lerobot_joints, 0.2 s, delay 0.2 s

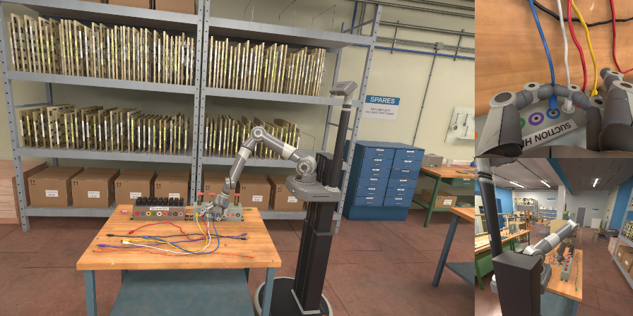R joints 36 61 29 107 77 -16 -91, 654 -79 56, 38 6 -92, 92 -9 37, 0, tips 0 -13 158, 30 94 177, 0 8 161, -30 95 176. Torso joints 978. Base. Camera 830 1588 925, -18 -95 -24, -98 16 8
{"j1.pos": 35.7, "j2.pos": 60.6, "j3.pos": 29.3, "j4.pos": 106.9, "j5.pos": 77.0, "j6.pos": -16.0, "j7.pos": -90.8, "grip.pos": 0, "thumb_x.pos": 0.0, "thumb_y.pos": -12.9, "thumb_z.pos": 158.2, "index_x.pos": 30.3, "index_y.pos": 94.3, "index_z.pos": 176.6, "middle_x.pos": 0.0, "middle_y.pos": 7.7, "middle_z.pos": 161.5, "ring_x.pos": -30.3, "ring_y.pos": 94.9, "ring_z.pos": 176.1, "t1.pos": 978.1, "forward.pos": 0.0, "left.pos": 0.0, "turn_left.pos": 0.0}

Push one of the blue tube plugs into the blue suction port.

{"j1.pos": 35.9, "j2.pos": 60.4, "j3.pos": 28.4, "j4.pos": 106.7, "j5.pos": 77.4, "j6.pos": -14.9, "j7.pos": -92.0, "grip.pos": 0, "thumb_x.pos": 0.0, "thumb_y.pos": 2.1, "thumb_z.pos": 148.1, "index_x.pos": 30.3, "index_y.pos": 94.2, "index_z.pos": 176.7, "middle_x.pos": 0.0, "middle_y.pos": -17.2, "middle_z.pos": 143.4, "ring_x.pos": -30.3, "ring_y.pos": 94.5, "ring_z.pos": 176.2, "t1.pos": 978.1, "forward.pos": 0.0, "left.pos": 0.0, "turn_left.pos": 0.0}
